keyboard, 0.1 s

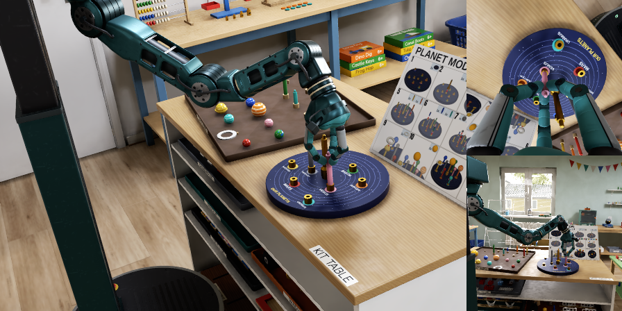R 141 648 1181, -1 100 1, -55 -1 84, 6, tips 0 -10 151, 11 6 151, -9 5 151. Base. Camera 755, -6 46 89, 99 12 0

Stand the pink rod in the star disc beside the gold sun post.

> z2 thumb 0 -1 0 index 1 1 0 middle -1 1 0
